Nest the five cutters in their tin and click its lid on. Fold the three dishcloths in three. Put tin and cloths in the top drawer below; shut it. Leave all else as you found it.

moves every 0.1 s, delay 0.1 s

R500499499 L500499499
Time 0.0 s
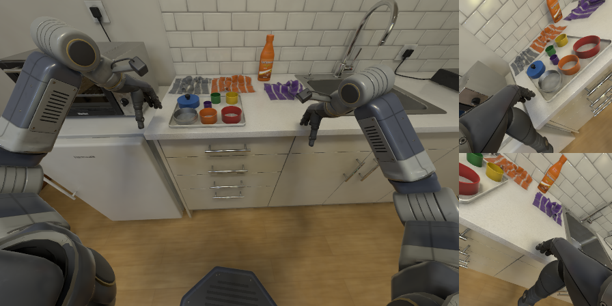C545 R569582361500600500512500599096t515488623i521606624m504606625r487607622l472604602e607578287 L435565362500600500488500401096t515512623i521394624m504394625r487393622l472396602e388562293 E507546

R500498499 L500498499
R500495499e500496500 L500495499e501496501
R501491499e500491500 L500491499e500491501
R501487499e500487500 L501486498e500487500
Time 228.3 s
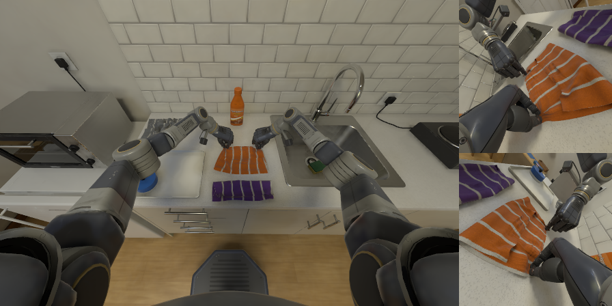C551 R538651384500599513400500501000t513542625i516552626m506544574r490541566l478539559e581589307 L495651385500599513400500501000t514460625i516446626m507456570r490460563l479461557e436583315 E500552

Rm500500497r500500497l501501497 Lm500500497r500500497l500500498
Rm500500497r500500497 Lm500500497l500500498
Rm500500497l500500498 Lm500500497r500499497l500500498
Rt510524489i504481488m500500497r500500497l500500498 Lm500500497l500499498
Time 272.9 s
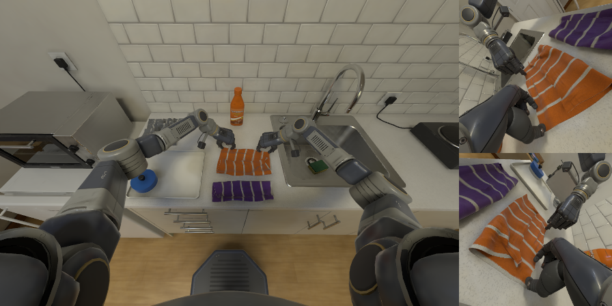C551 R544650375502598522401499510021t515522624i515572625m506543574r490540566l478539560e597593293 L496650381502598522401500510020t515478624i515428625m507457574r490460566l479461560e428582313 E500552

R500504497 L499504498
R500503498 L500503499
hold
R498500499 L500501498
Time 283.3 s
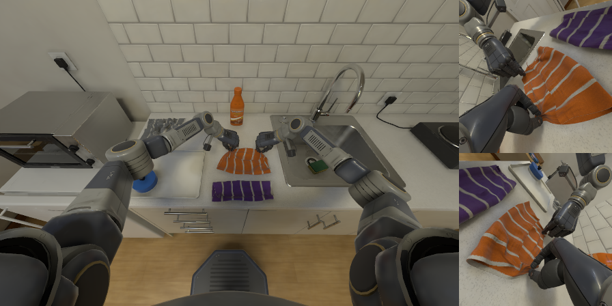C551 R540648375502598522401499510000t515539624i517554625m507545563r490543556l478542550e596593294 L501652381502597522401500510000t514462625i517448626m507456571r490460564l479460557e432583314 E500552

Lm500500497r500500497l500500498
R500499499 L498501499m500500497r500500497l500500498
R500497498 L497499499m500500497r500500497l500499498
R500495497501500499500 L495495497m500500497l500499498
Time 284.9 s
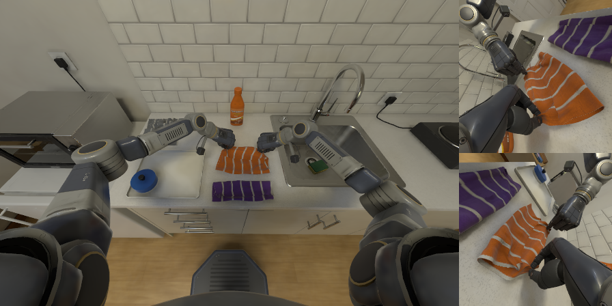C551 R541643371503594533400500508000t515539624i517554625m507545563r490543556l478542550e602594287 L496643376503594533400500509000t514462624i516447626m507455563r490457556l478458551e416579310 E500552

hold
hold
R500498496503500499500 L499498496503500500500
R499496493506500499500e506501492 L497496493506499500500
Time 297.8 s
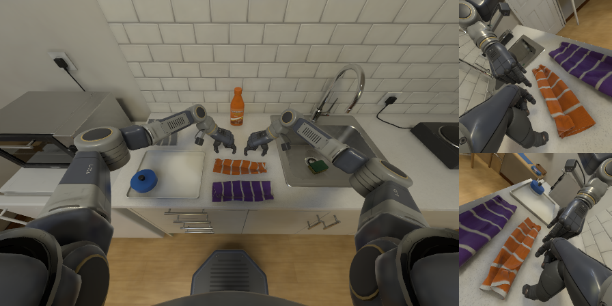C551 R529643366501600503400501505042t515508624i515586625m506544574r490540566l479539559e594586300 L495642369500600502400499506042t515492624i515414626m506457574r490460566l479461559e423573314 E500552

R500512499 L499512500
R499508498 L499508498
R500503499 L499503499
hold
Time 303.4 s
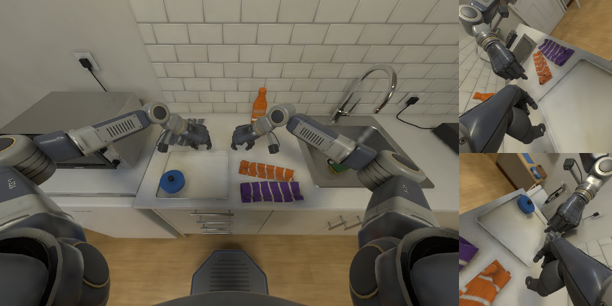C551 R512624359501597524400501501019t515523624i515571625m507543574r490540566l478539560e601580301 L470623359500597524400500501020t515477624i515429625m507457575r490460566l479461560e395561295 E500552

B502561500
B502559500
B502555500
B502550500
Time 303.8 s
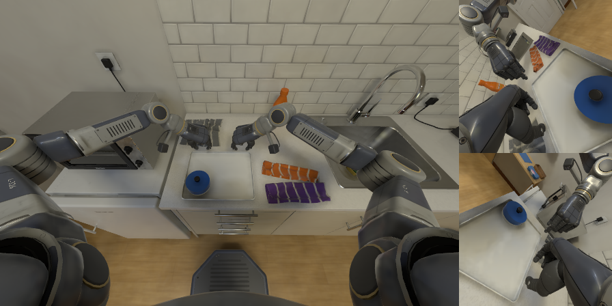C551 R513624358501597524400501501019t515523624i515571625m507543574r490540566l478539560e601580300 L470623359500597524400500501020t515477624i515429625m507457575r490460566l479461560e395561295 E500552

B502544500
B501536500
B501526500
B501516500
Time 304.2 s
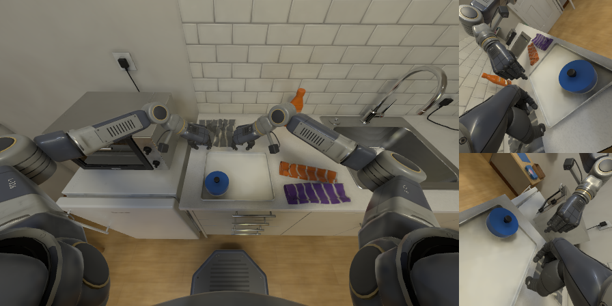C551 R513624358502597524400501501019t515523624i515571625m507543574r490540566l478539560e599580300 L471623359500597524400500501020t515477624i515429625m507457575r490460566l479461560e393561295 E500552

L504499498500500501500 B500507500
hold
hold
L500499499
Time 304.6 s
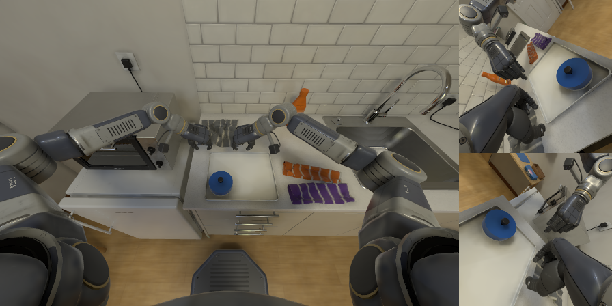C551 R513624358501597524400501501019t515523624i515571625m507543574r490540566l478539560e598580300 L471623359499597524400499501020t515477624i515429625m507457575r490460566l479461560e392561295 E500552

hold
hold
hold
hold
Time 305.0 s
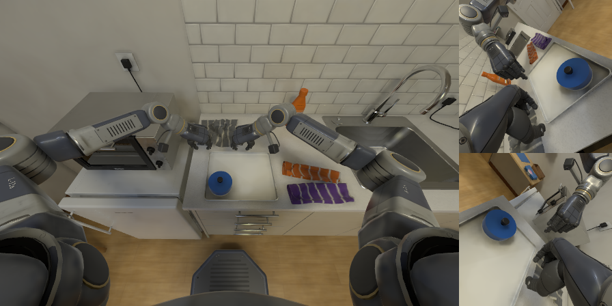C551 R513624358501597524400501501019t515523624i515571625m507543574r490540566l478539560e598580300 L470623359499597524400499501020t515477624i515429625m507457575r490460566l479461560e392561295 E500552

hold
R500502504
R497505510
R495509517
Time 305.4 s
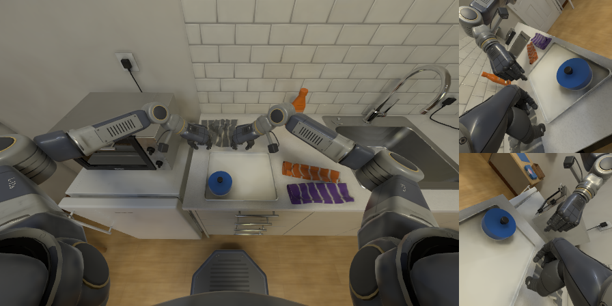C551 R512624360501597524400501501019t515523624i515571625m507543574r490540566l478539560e597580301 L470623359499597524400499501020t515477624i515429625m507457575r490460566l479461560e391561295 E500552

R493512523
R493513526
R493513527
R494513526e476501513
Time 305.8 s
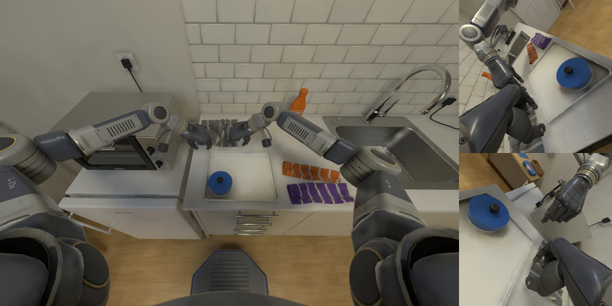C551 R510629369501597524400501501019t515523624i515571625m507543574r490540566l478539560e590582305 L470623359499597524400499501020t515477624i515429625m507457575r490460566l479461560e392561295 E500552

R494515525e475499513
R494517524
R494519521
R495522518501500501500
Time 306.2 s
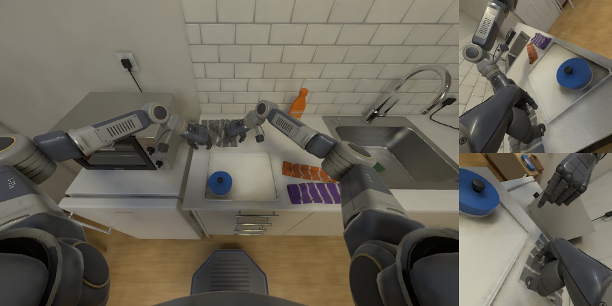C551 R506638383501597524400501501019t515523624i515571625m507543574r490540566l478539560e579582311 L470623359499597524400499501020t515477624i515429625m507457575r490460566l479461560e392561295 E500552

R496523515
R498518511
R498511507
R499506502
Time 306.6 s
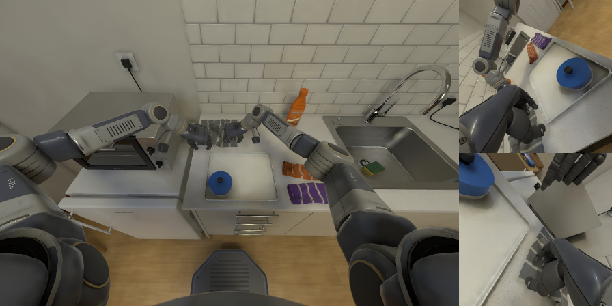C551 R505647389500597524400500500019t515523624i515571625m507543574r490540566l478539560e568585313 L470623359499597524400499501020t515477624i515429625m507457575r490460566l479461560e392561295 E500552

hold
R501499498
hold
hold
hold
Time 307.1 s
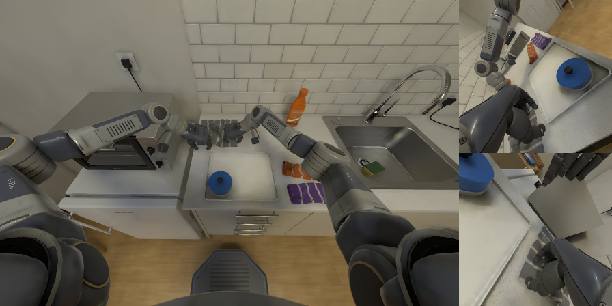C551 R504648390500597524400500501019t515523624i515571625m507543574r490540566l478539560e566585313 L470623359499597524400499501020t515477624i515429625m507457575r490460566l479461560e392561295 E500552

R501499498
hold
R502499498
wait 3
R500503499
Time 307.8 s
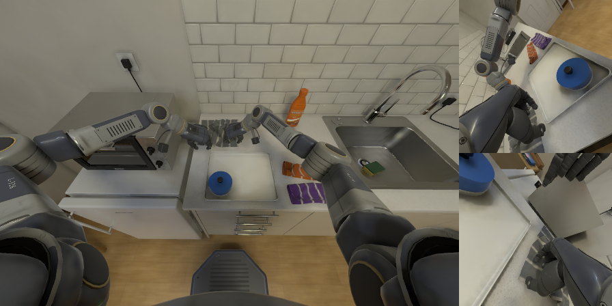C551 R505648390500597524400500501019t515523624i515571625m507543574r490540566l478539560e566586313 L470623359499597524400499501020t515477624i515429625m507457575r490460566l479461560e392561295 E500552

R499507499
R499507499
R500506500
R500505500
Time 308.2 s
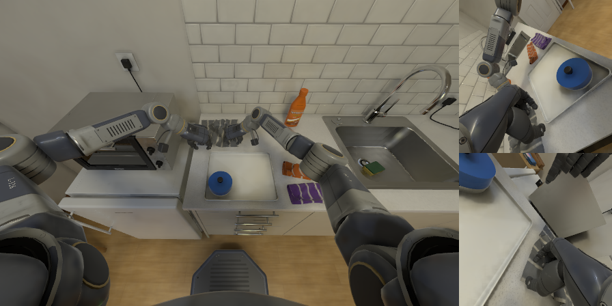C551 R504650390500597524400500501019t515523624i515571625m507543574r490540566l478539560e565586313 L470623359499597524400499501020t515477624i515429625m507457575r490460566l479461560e392561295 E500552

R499503499
R500502498i500501500
hold
hold
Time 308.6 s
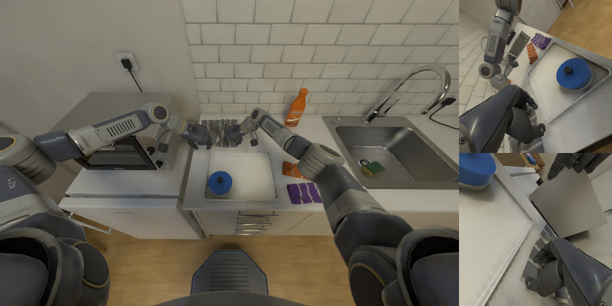C551 R504652391500597525400500501020t515522624i515570625m507543574r490540566l478539560e563587314 L470623359499597524400499501020t515477624i515429625m507457575r490460566l479461560e392561295 E500552

Rt501505500i500497500
R499502498
Ri500496500
R499502499t501505500i500496500
Rt501505500i500496500
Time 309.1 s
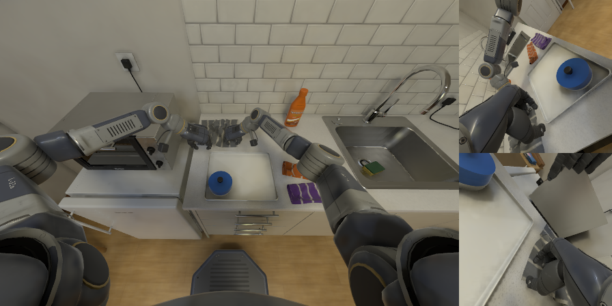C551 R504652391501597525400500501016t514525625i515568625m507543574r490540566l478539560e563587314 L470623359499597524400499501020t515477624i515429625m507457575r490460566l479461560e392561295 E500552

R500502498t501506500i500496500
R499502498t501506500i500496500
Rt501506500i500495500
R500502498t501506499i500495500
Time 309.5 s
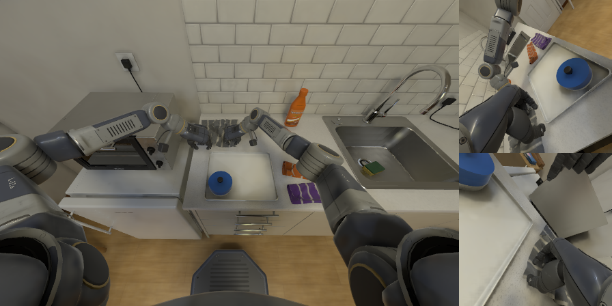C551 R503652391500597525400500501010t514529625i515564625m507543574r490540566l478539560e562587314 L470623359499597524400499501020t515477624i515429625m507457575r490460566l479461560e392561295 E500552

R500502498t501507500i501495500
R500502498i501494500
R500502498500500500500t501504500i501494500
Rt501506500i501493500
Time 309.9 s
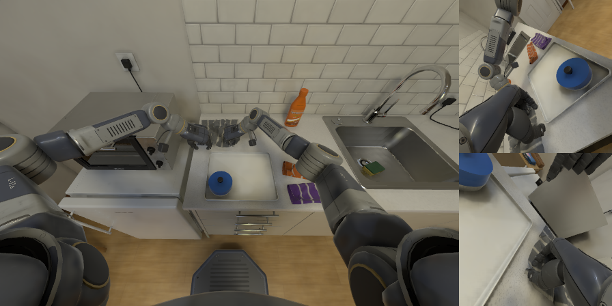C551 R502651391500597525400500501001t515536625i515560626m507543574r490540566l478539560e562587314 L470623359499597524400499501020t515477624i515429625m507457575r490460566l479461560e392561295 E500552

Rt500506499i501493499
R503503498t500505500i501492499
Rt500506500i501492498
Ri501492498
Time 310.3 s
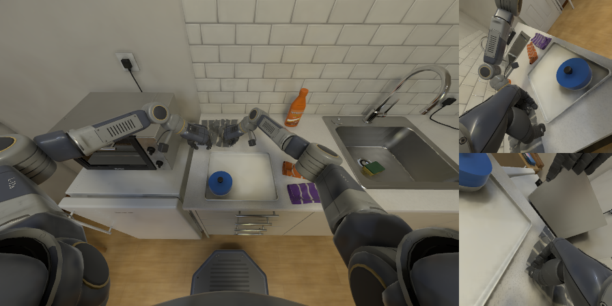C551 R502651391499597525400499500000t515540625i516556627m507543574r490540566l478539560e562587314 L470623359499597524400499501020t515477624i515429625m507457575r490460566l479461560e392561295 E500552

Rt500504499i501494498
Rt501511496i503484495m500500498r500500499l501500499
Rt502520493i504476491m500500497r500500497l501500497
R502502498t502524490i505472488m500500497
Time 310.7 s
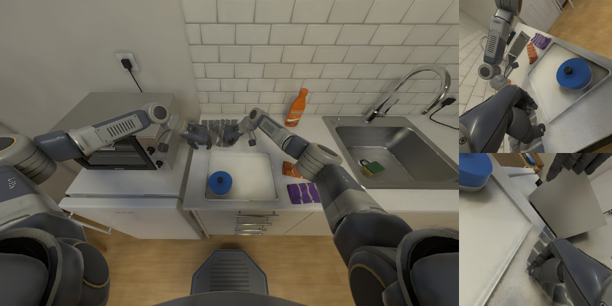C551 R502651391500597525400499501000t515542625i516557627m507543574r490540566l479539560e562587314 L470623359499597524400499501020t515477624i515429625m507457575r490460566l479461560e392561295 E500552

R503499498t502525490m500500497r500500497l501500497
R505496498m500500497r500500497l501500497
R510493499m500500497
R514491499t501518494i503478492m500500497r500500497l500500498
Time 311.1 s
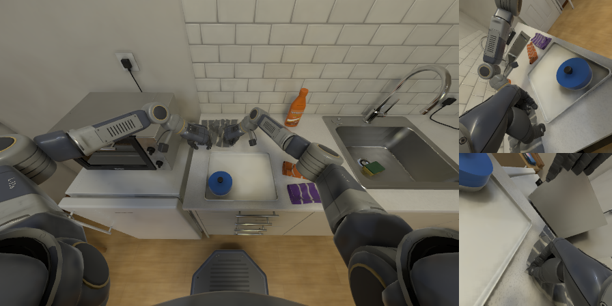C551 R503651390500597524400500501000t515542626i516556627m507543570r490540562l479539556e563587313 L470623359499597524400499501020t515477624i515429625m507457575r490460566l479461560e392561295 E500552

R518494499t500513496i502484495m500500497l500500498e510496500
R521497499m500500497r500501497l500500498e511497499
R522498499t500514495i501484494m500500497l500501498e510499498
R521499499m500500497r500501498
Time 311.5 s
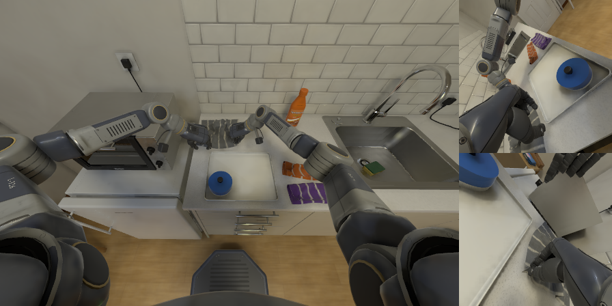C551 R510648391500597525400500501000t515541626i516555627m507544566r490540559l479539553e568585313 L470623359499597524400499501020t515477624i515429625m507457575r490460566l479461560e392561295 E500552

R521500499m500501498r500501498l500501499
R521500498l500501499
R522499499m500501499r499501499
R520499499r499501499l500501499
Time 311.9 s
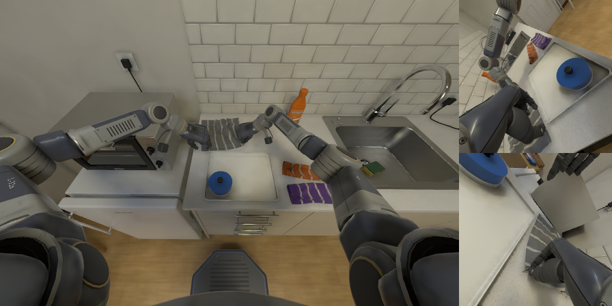C551 R518649391500597525400500501000t515541625i516556627m507544563r490541557l478541552e573586311 L470623359499597524400499501020t515477624i515429625m507457575r490460566l479461560e392561295 E500552

R516499499r500502499
R511499499
R505499498r500501500
R501499498
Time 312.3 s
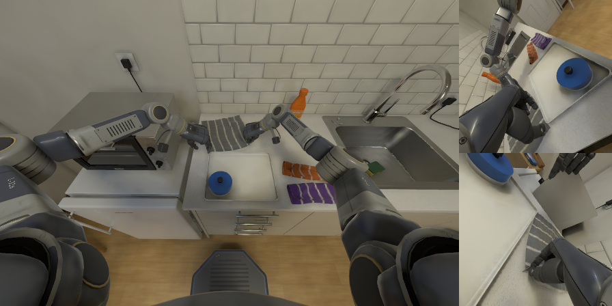C551 R526649391500597525400500501000t515541625i516556627m507545563r490543556l478542551e576586310 L470623359499597524400499501020t515477624i515429625m507457575r490460566l479461560e391561295 E500552

hold
hold
L502502503
R499499499 L504506508
L506510515
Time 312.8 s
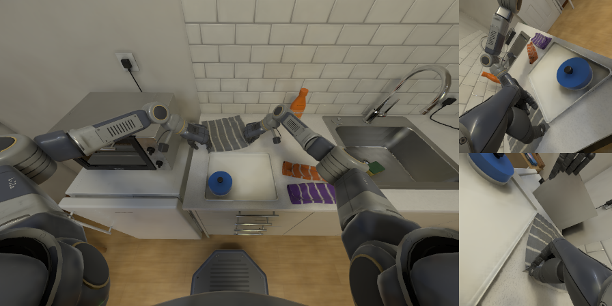C551 R527649391500597524400500501000t515541625i516556627m507545563r490543556l478542551e576586310 L470624360499597524400499501020t515477624i515429625m507457575r490460566l479461560e392561296 E500552

R498499499 L507514520
R498499499 L508516522
R498499499 L509515522e521510516
R498499499 L508515521500499500500e521510514
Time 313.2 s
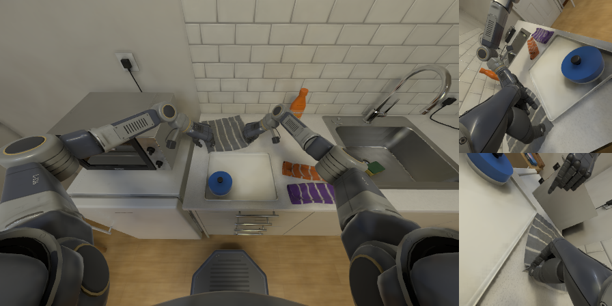C551 R526649392500597524400500500000t515541625i516556627m507545563r490543556l478542551e576586310 L473630368499597524400499501020t515477624i515429625m507457575r490460566l479461560e399567301 E500552

R498499499 L507516518500497500500e520510513
R498499499 L506517514500494500500
R498499498 L505518510500492500500
R498499498 L504519507500490500500
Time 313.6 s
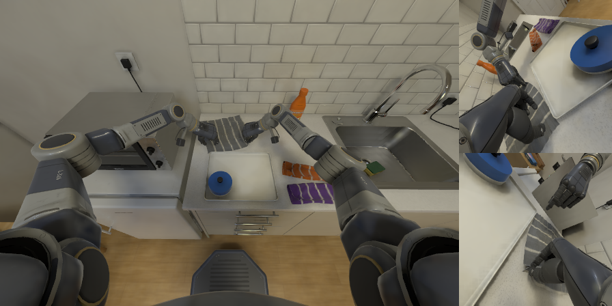C551 R525648392500597524400500501000t515541625i516556627m507545563r490543556l478542551e575586310 L476637377498597523400499496020t515477624i515429625m507457575r490460566l479461560e406570306 E500552

R498499499 L503518504500489499500
L502514502500491499500
R499499498 L501509501500494500500
L501504500500497500500
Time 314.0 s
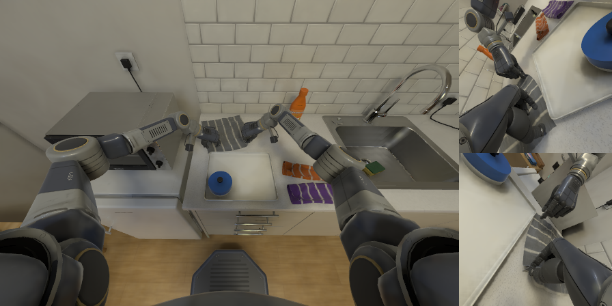C551 R524648392500597524400500501000t515541625i516556627m507545563r490543556l478542551e574586311 L478645380496598521402500481020t515477624i515429625m507457575r490460566l479461560e409574307 E500552

hold
hold
hold
hold
L500504499
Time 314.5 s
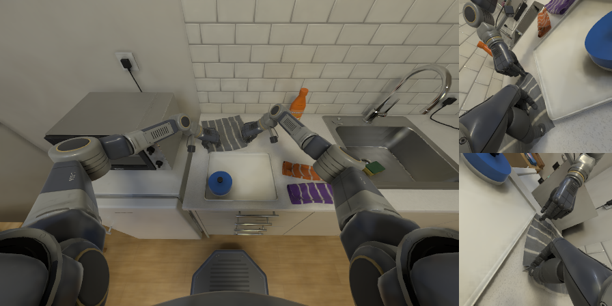C551 R524648392500597524400500501000t515541625i516556627m507545563r490543556l478542551e574586311 L478646380495598521402500479020t515477624i515429625m507457575r490460566l479461560e409574307 E500552

L500509498
L500510498e505504502
L500508499e505503502
L500506499
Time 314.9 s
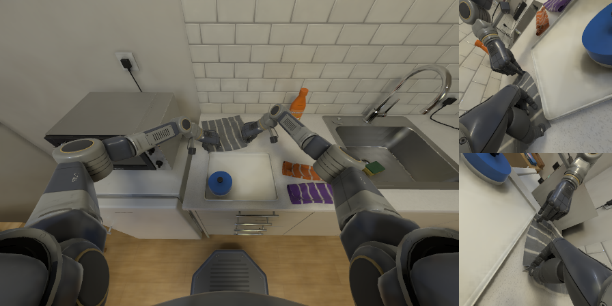C551 R524648392500597524400500501000t515541625i516556627m507545563r490543556l478542551e574586311 L478650380495598521402500479020t515477624i515429625m507457575r490460566l479461560e410576307 E500552

L501504498
L500502499
hold
Li500499500
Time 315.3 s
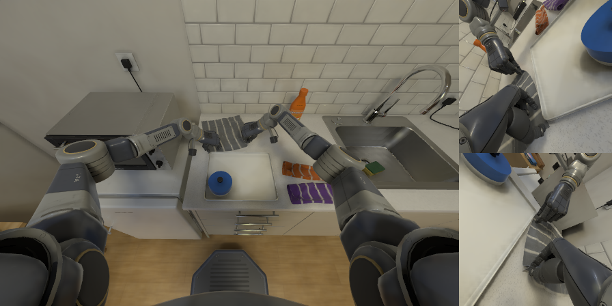C551 R524648392500597525400500501000t515541625i516556627m507545563r490543556l478542551e574586311 L478652380496598521402500479020t515478624i515429625m507457575r490460566l479461560e411577307 E500552

hold
Lt500496500i500503500
L500502499i500504500
L501502499t500495500
L502502499t501495500i500505500
hold
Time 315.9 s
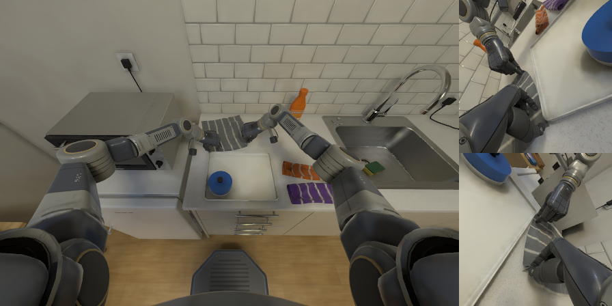C551 R524648392500597524400500501000t515541625i516556627m507545563r490543556l478542551e574586311 L478651380496598521402500479016t514475624i515432625m507457575r490460566l479461560e411577308 E500552

L501502499t501495500i500505500
L502502499t501495500i501505500
Lt501495500i501505500
L502502498t501494500i501506500
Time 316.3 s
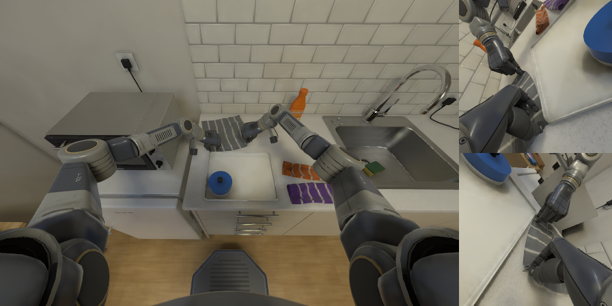C551 R524648392500597525400500501000t515541625i516556627m507545563r490543556l478542551e574586311 L479651381496598522402500479011t514472625i515436626m507457575r490460566l479461560e411577308 E500552

Lt501494500i501506500
L501503498t501494500i501506500
L501503498t500494500i501507500
L501503498t500494499i501508499
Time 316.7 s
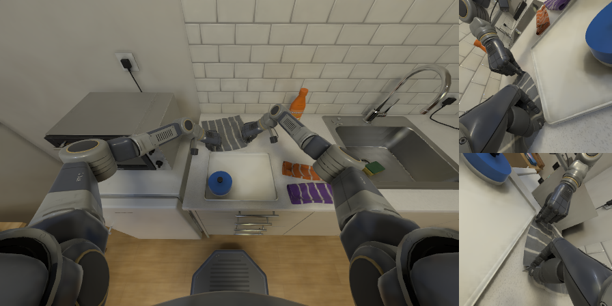C551 R524648392500597525400500501000t515541625i516556627m507545563r490543556l478542551e574586311 L480651381496598522402501479002t515466625i516441626m507457575r490460566l479461560e412577308 E500552

Lt500494500i501509499
Lt500494499i501508498
Lt500495500i501507499
Lt501494500
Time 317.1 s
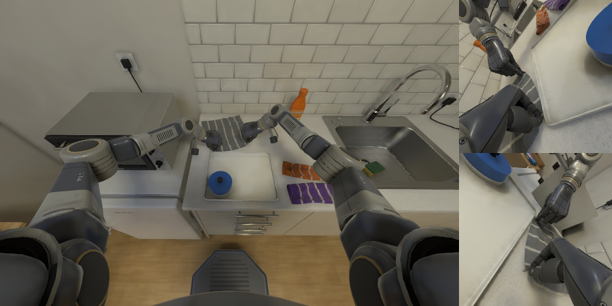C551 R524648392500597524400500501000t515541625i516556627m507545563r490543556l478542551e574586311 L480651381496598522402501479000t514460625i517448626m507457575r490460566l479461560e412577308 E500552

Lt501494500i501504499
Lt501494499
Lt502490496i501510497m500500499r500500499l500500499
Lt503480492i503520491m500500497r500500497l501500497
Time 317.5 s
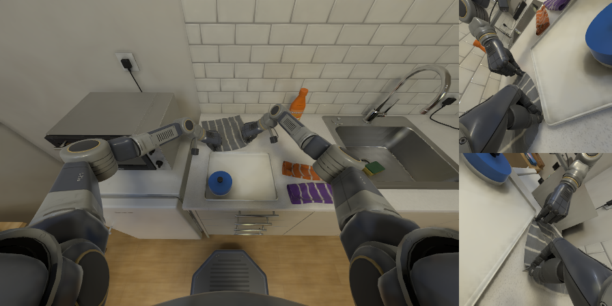C551 R524648392500597525400500501000t515541625i516556627m507545563r490543556l478542551e574586311 L480651381496598522402500479000t513459626i517448626m507457575r490460566l479461560e412577308 E500552

Lt504473489i505526487
Lm500500497r500500497l501499497
Lm500500497r500500497l501500497
Lm500500497l500500498
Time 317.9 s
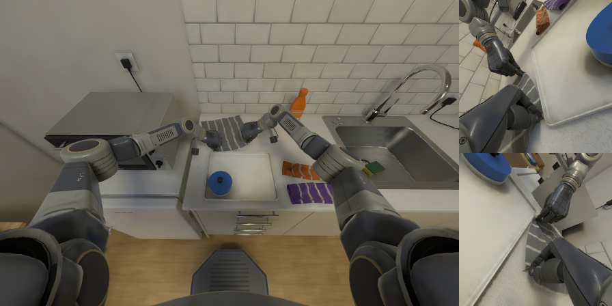C551 R524648392500597524400500501000t515541625i516556627m507545563r490543556l478542551e574586311 L480651381496598522402500479000t510456625i517451625m507457571r490460562l479461556e412577308 E500552

Lm500500497r500500497l500500498
Lm500500497l500500498
L499501498m500500497r500499497l500499498
R500497499 L499499499m500500497l500499498
R501495499 L499495500m500500497r500499498
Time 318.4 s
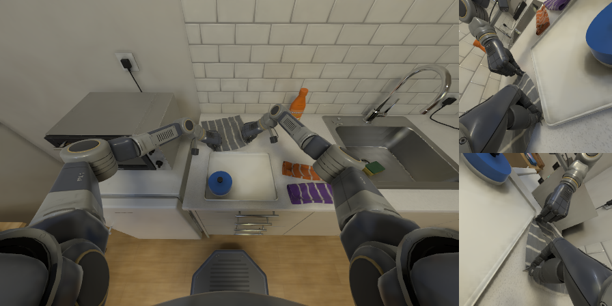C551 R524648392500597524400500501000t515541625i516556627m507545563r490543556l478542551e574586311 L480651381496598522402500479000t510456624i517451625m507456567r490460559l479460553e412577308 E500552

R502492498 L499489502500501501500t507477490i504523488m500500497r500499498l500499499
R502490497 L499485503501502500500t507482493i503518492l500499499
R502489497 L499484504501503500500t507480492i503520491m500499498r499499499l500499499
R502489497e503493502 L499485505501504500500t508477491i504522489r499498499
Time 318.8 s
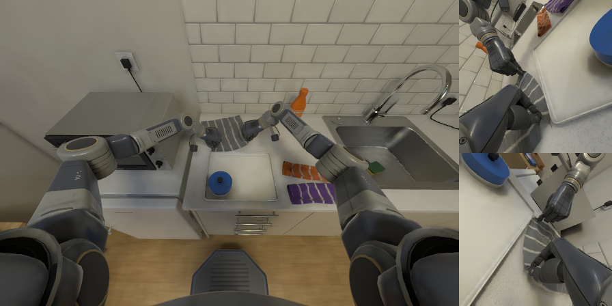C551 R524646392500597525400500500000t515541625i516556627m507545563r490543556l478542551e576585310 L480648382496597522402500480000t509456624i517451625m507456564r490458556l478459551e412575308 E500552

R501489497 L499485506502504500500t508475490i504523488
R501489498 L499487506501504500500t506500500i499497501m500500501r500500501l501500501
R501492498 L499490504501503500500m500501505r500502505l501501504
R500495498 L500493502501502500500m500502507r500502507l501502506
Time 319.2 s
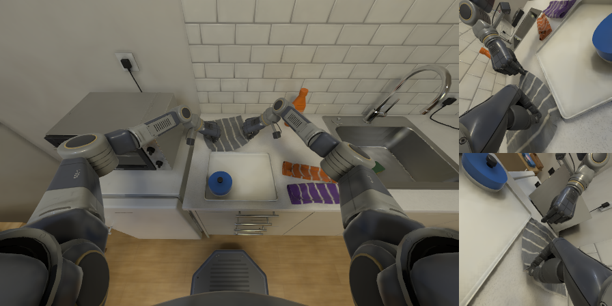C551 R525641391500597525400500501000t515541625i516556627m507545563r490543556l478542551e578583310 L479642385497597524401500486000t508456624i518453624m506455563r490457556l478458551e413574309 E500552

Lt505495499i500503499m500501506
Lt505496499i501502500m500500504l500501503
R500499498 Lr500500502
Lt504498499i500499500
Lt504499500i500498501m500500502r500501502l501500501
